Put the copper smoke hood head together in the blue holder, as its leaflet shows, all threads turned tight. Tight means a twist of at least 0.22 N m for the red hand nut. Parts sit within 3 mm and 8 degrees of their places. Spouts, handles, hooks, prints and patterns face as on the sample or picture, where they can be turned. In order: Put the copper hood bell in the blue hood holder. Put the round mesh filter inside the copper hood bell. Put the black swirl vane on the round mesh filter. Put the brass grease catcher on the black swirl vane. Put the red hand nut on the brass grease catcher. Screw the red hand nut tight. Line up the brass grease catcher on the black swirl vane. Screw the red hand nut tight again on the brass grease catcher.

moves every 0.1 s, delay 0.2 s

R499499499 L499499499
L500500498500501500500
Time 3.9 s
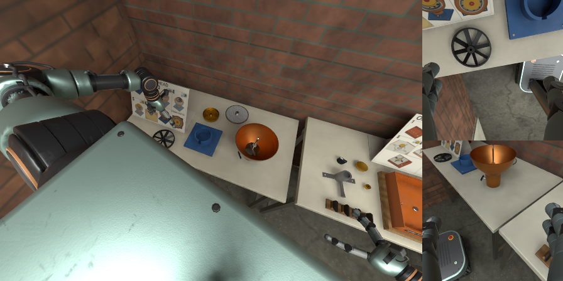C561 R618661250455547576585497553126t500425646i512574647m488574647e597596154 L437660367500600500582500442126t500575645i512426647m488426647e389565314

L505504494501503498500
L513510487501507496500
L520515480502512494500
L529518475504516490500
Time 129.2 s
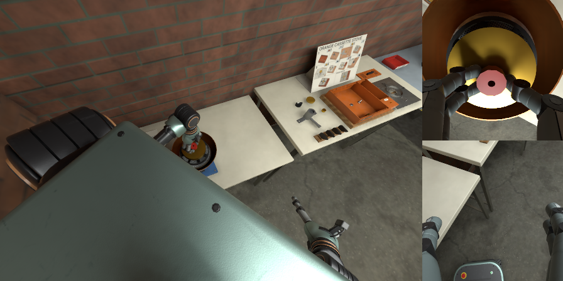C561 R589652258542570558577506437126t500425645i512574647m488574647e514611164 L477672334500600500560500580025t500521645i512478646m488480646e422623278

L500499500500498500500t500482493i500517494m500512496
L499499499500495500500t500493498i500507498m500505499
L499499499500489500500t500501500i500499500m500499500
L499499500500482500500t500502500i500498500m500498500
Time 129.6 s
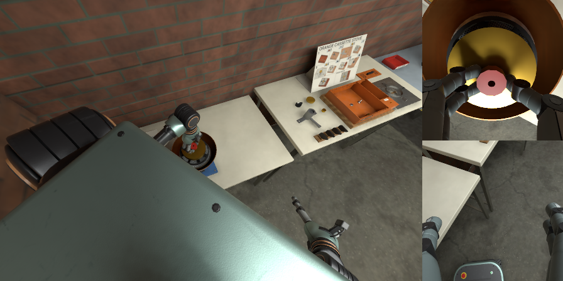C561 R589652258541570558577506437126t500425645i512574647m488574647e514611164 L477672334500600499559500581025t500521645i512478646m488480646e422623278

L499499500500471500500t500502500i500497500m500497500
L499499500500460500500t500503500i500496500m500496500
L499499499500451500500t500504500i500496500m500495500
L499499499500445500500t500504500i500497500
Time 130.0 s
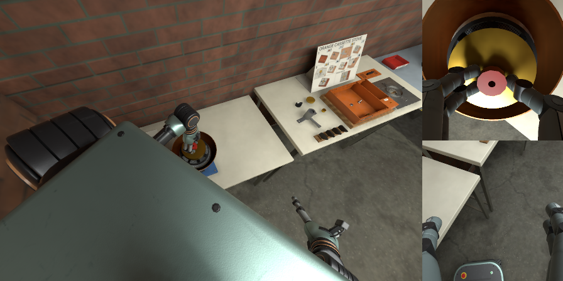C561 R589652258541570558577506437126t500425645i512574647m488574647e514611164 L477671334500600499535500594030t500525645i512476647m488478646e422623278

L499499499500443500500t500502500m500497500
L500499499500443500500
L500499499500442500500
L499499498500442500500m500499500
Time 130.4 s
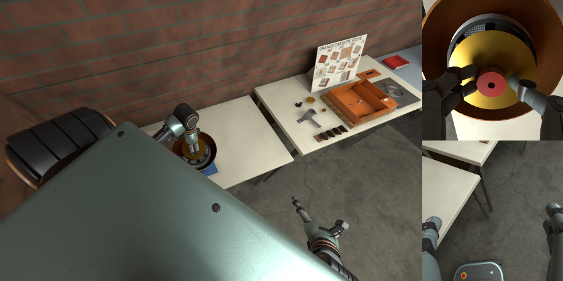C561 R589652258542570558577506437126t500425645i512574647m488574647e514611164 L476671334500600500459501591039t500529645i512472647m488473646e421622278

L499500498500441500500
L500500498500442500500
L500499498499442500500
L500499498499443500500
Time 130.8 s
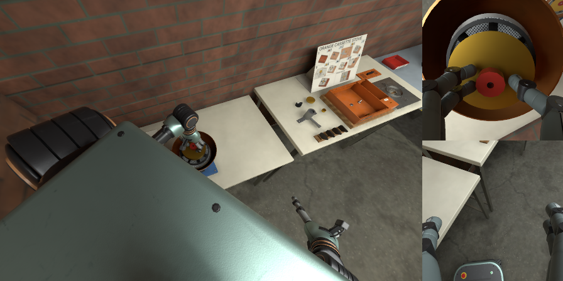C561 R589652258542570558577506437126t500425645i512574647m488574647e514611164 L476671334501600500404501528039t500529645i512472647m488472646e420622278

L501499499500442501500
L501500498500443501500
L501499498500443500500
L501499499500441500500
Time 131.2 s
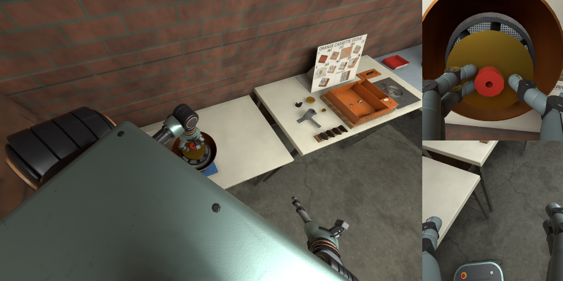C561 R589652258542570558577506437126t500425645i512574647m488574647e514611164 L476671333500600500417500445040t500529645i512472647m488472646e421623277

L501499499500443500500
L501500499500443500500
L502500500500442500500
L502499500500442500500
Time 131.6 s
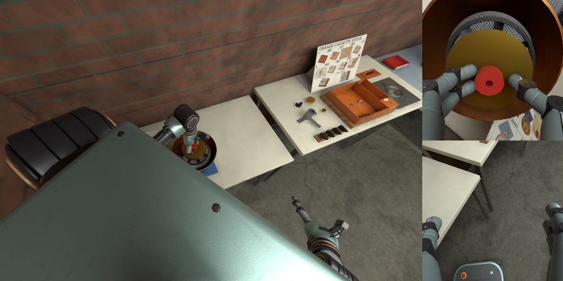C561 R589652258542570558577506437126t500425645i512574647m488574647e514611164 L477671333500600500487500401040t500529645i512472647m488472646e421623277

L501499500500443500500
L501499500500443500500
L501499500500443500500
L500499501500443500500
